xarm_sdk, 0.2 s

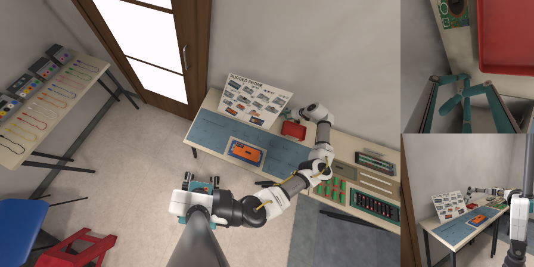R 729 -543 9, 38 18 -91, -62 77 -11, 27, tips 0 -8 200, -38 -21 122, -7 4 199. Base. Camera 123 -2 948, 36 6 -93, 15 -99 -1
arm.set_servo_cartesian([729.2, -542.8, 8.7, -173.4, 23.9, -138.4])
arm.set_gripper_position(133)
arm.move_thumb(0.0, -8.3, 200.2)
arm.move_index(-37.8, -21.5, 122.5)
arm.move_middle(-7.5, 4.3, 199.3)
base.move(0.0, 0.0, 0.0)

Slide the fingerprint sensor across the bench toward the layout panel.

arm.set_servo_cartesian([718.8, -545.0, 8.6, -179.3, 18.2, -153.5])
arm.set_gripper_position(128)
arm.move_thumb(0.0, -7.1, 200.1)
arm.move_index(-37.6, -21.6, 122.6)
arm.move_middle(-7.4, 4.3, 199.4)
base.move(-0.2, -0.1, 0.0)
